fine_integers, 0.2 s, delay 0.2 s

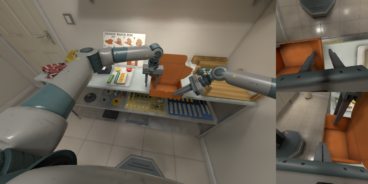R 590 -170 903, -2 67 -75, 100 2 0, 3. L 647 6 903, 0 0 -100, -4 100 0, 56. Base. Head 10 48. Camera 133 12 1392, 66 12 -74, 18 -98 0
58981,-17021,90332,-17734,-18133,-6729,251,64727,593,90305,677,-31397,29,5635,0,0,0,1759,8372

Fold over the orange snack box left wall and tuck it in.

58932,-16905,90197,-17667,-18186,-6659,0,64793,1137,86997,751,-31374,12,6212,-11,1,0,1784,8366
